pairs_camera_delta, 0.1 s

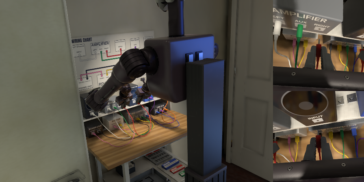R 13 80 1665, -41 71 58, 82 1 57, 10. L -92 108 1597, -10 63 77, 79 -42 45, 10. Base. Camera 1565, -7 -96 -27

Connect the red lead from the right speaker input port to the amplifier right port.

R: position x=-3 y=-1 z=+5 rotation rx=+0.1 ry=+0.2 rz=+0.1 grip=-10 | L: position x=-3 y=-2 z=+4 rotation rx=+0.1 ry=-0.1 rz=+0.0 grip=-10 | base forward=+0 left=+0 turn_left=+0.0
